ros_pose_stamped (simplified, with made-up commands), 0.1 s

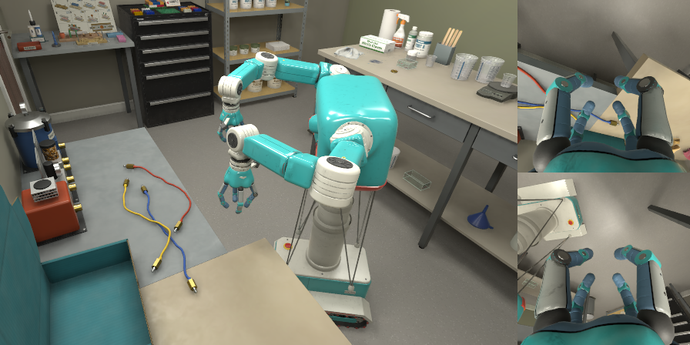R 454 36 101, -1 -12 -99, 60 -79 9, 44, tips 0 -29 123, 29 0 123, 0 29 123, -29 0 123. L 373 420 96, 5 12 -99, -95 -30 -9, 44, tips 0 29 123, 29 0 123, 0 -29 123, -29 0 123. Base. Camera 253 1193 768, 6 -81 -58, -99 -11 5
right_pose: {position: {x: 0.4544, y: 0.0364, z: 0.1012}, orientation: {x: 0.947, y: 0.317, z: -0.022, w: 0.056}}
right_gripper: {position: 0.0443}
right_thumb: {thumb_x: 0.0000, thumb_y: -0.0290, thumb_z: 0.1232}
right_index: {index_x: 0.0288, index_y: 0.0000, index_z: 0.1231}
right_middle: {middle_x: 0.0000, middle_y: 0.0288, middle_z: 0.1231}
right_ring: {ring_x: -0.0288, ring_y: 0.0000, ring_z: 0.1231}
left_pose: {position: {x: 0.3728, y: 0.4201, z: 0.0958}, orientation: {x: -0.806, y: 0.589, z: 0.016, w: 0.065}}
left_gripper: {position: 0.0443}
left_thumb: {thumb_x: 0.0000, thumb_y: 0.0290, thumb_z: 0.1230}
left_index: {index_x: 0.0287, index_y: 0.0000, index_z: 0.1228}
left_middle: {middle_x: 0.0000, middle_y: -0.0287, middle_z: 0.1228}
left_ring: {ring_x: -0.0288, ring_y: 0.0000, ring_z: 0.1228}
base: {forward: 0.0000, left: 0.0000, turn_left: 0.000}

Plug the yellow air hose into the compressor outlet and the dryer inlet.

right_pose: {position: {x: 0.4558, y: 0.0365, z: 0.1002}, orientation: {x: 0.947, y: 0.317, z: -0.023, w: 0.056}}
right_gripper: {position: 0.0447}
right_index: {index_x: 0.0293, index_y: 0.0000, index_z: 0.1235}
right_middle: {middle_x: 0.0000, middle_y: 0.0293, middle_z: 0.1235}
right_ring: {ring_x: -0.0293, ring_y: 0.0000, ring_z: 0.1235}
left_pose: {position: {x: 0.3741, y: 0.4202, z: 0.0950}, orientation: {x: -0.806, y: 0.589, z: 0.017, w: 0.064}}
left_thumb: {thumb_x: 0.0000, thumb_y: 0.0292, thumb_z: 0.1230}
left_index: {index_x: 0.0290, index_y: 0.0000, index_z: 0.1229}
left_middle: {middle_x: 0.0000, middle_y: -0.0290, middle_z: 0.1229}
left_ring: {ring_x: -0.0291, ring_y: 0.0000, ring_z: 0.1228}
base: {forward: 0.0653, left: -0.0016, turn_left: 0.082}
